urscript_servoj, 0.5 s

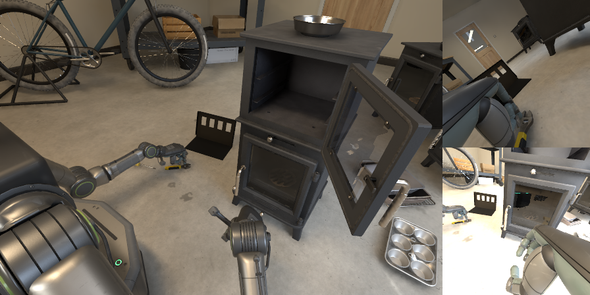R joints -3 59 135 58 -65 48, 459 -351 264, 0 43 -90, 100 0 0, 11, tips 21 35 128, 21 76 130, 8 52 89, -12 48 78, -26 46 71. L joints 27 5 68 20 -35 -16, 798 189 39, 36 -10 -93, -89 24 -38, 0, tips 25 -52 95, 21 -56 148, 7 -52 89, -12 -48 78, -27 -46 71. Torso joints 62. Camera 55 -580 921, 66 46 -59, 59 -81 3
servoj([-0.0578, 1.0371, 2.3602, 1.0054, -1.1405, 0.8392]) # right
rq_move(229) # right
set_thumb([0.021, 0.035, 0.128]) # right
set_index([0.021, 0.076, 0.130]) # right
set_middle([0.008, 0.052, 0.089]) # right
set_ring([-0.012, 0.048, 0.078]) # right
set_little([-0.026, 0.046, 0.071]) # right
servoj([0.4629, 0.0852, 1.1837, 0.3508, -0.6107, -0.2809]) # left
rq_move(255) # left
set_thumb([0.025, -0.052, 0.095]) # left
set_index([0.021, -0.056, 0.148]) # left
set_middle([0.007, -0.052, 0.089]) # left
set_ring([-0.012, -0.048, 0.078]) # left
set_little([-0.027, -0.046, 0.071]) # left
set_torso([0.062])

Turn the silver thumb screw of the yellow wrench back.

rq_move(230) # right
set_little([-0.026, 0.046, 0.070]) # right
servoj([0.4718, 0.0829, 1.1329, 0.3683, -0.5703, -0.3033]) # left
set_thumb([0.025, -0.052, 0.096]) # left
set_index([0.020, -0.056, 0.148]) # left
